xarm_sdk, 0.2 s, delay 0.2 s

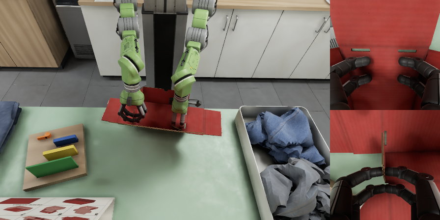R 628 -140 873, 29 -4 -95, 15 99 1, 0, tips 19 -8 130, 18 6 130, -18 6 130, -18 -6 130. L 566 63 801, 1 0 -100, 99 -15 1, 47, tips 19 30 131, 18 -32 130, -18 -32 130, -18 32 131. Base. Camera 1146 -26 1590, -62 3 -78, 1 100 3
right.set_servo_cartesian([627.9, -140.0, 873.1, 179.6, 17.3, 171.4])
right.set_gripper_position(0)
right.move_thumb(18.6, -7.8, 130.1)
right.move_index(18.4, 6.3, 130.0)
right.move_middle(-18.4, 5.6, 130.2)
right.move_ring(-18.4, -5.7, 130.3)
left.set_servo_cartesian([566.0, 63.0, 800.7, 179.7, 0.0, 81.5])
left.set_gripper_position(316)
left.move_thumb(18.8, 30.4, 131.1)
left.move_index(18.4, -32.5, 130.4)
left.move_middle(-18.4, -31.9, 130.3)
left.move_ring(-18.4, 31.9, 130.6)
base.move(0.0, 0.0, 0.0)

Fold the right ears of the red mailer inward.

right.set_servo_cartesian([607.0, -136.6, 865.1, 179.7, 26.2, 171.5])
right.move_thumb(18.6, 8.6, 117.1)
right.move_index(18.4, -19.7, 109.3)
right.move_middle(-18.4, -20.0, 109.4)
right.move_ring(-18.4, 19.5, 109.2)
left.set_servo_cartesian([568.6, 68.5, 827.7, 179.9, -0.2, 83.1])
left.set_gripper_position(302)
left.move_thumb(17.7, 33.4, 132.1)
left.move_index(18.4, -28.4, 133.2)
left.move_middle(-18.4, -29.1, 133.2)
left.move_ring(-18.4, 33.6, 132.5)
